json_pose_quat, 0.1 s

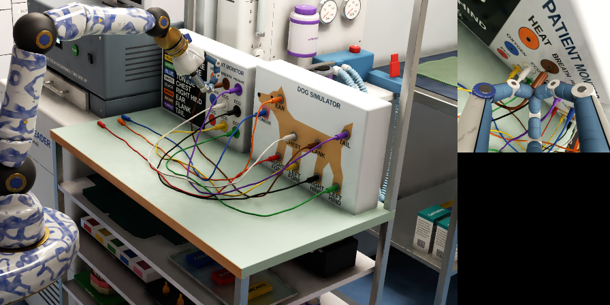R 623 -22 180, 65 -11 -75, 23 -92 33, 4, tips 0 -11 133, 9 5 131, -7 6 134. Base. Camera -543 -1580 842, 57 72 -40, 80 -60 5
{"arm": {"position": [0.623, -0.022, 0.180], "rotation": [0.121, 0.920, 0.167, 0.333], "gripper": 0.004, "thumb": [0.000, -0.011, 0.133], "index": [0.009, 0.005, 0.131], "middle": [-0.007, 0.006, 0.134]}, "base": [0.000, 0.000, 0.000]}

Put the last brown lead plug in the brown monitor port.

{"arm": {"position": [0.628, -0.022, 0.181], "rotation": [0.121, 0.920, 0.167, 0.335], "gripper": 0.001, "thumb": [0.000, -0.009, 0.132], "index": [0.009, 0.005, 0.132], "middle": [-0.004, 0.003, 0.132]}}
